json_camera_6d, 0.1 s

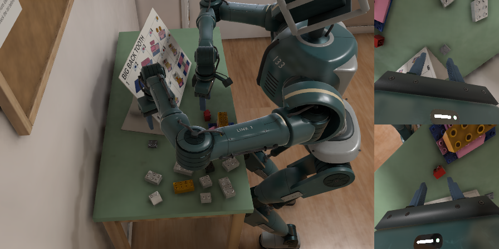R 67 -83 1257, 4 65 76, -30 73 -61, 51. L -94 -8 1153, 3 66 75, -89 37 -28, 51. Base. Camera 1694, -3 -65 -76
{"right": {"position": [0.067, -0.083, 1.257], "rotation": [0.952, 0.208, -0.223, -0.303, 0.730, -0.613], "gripper": 0.051}, "left": {"position": [-0.094, -0.008, 1.153], "rotation": [0.462, 0.660, -0.593, -0.886, 0.366, -0.283], "gripper": 0.051}, "base": [0.000, 0.000, 0.000]}

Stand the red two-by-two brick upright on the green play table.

{"right": {"position": [0.070, -0.073, 1.265], "rotation": [0.952, 0.209, -0.226, -0.305, 0.728, -0.614], "gripper": 0.051}, "left": {"position": [-0.097, -0.008, 1.154], "rotation": [0.461, 0.662, -0.591, -0.887, 0.363, -0.285], "gripper": 0.051}, "base": [0.000, 0.000, 0.000]}
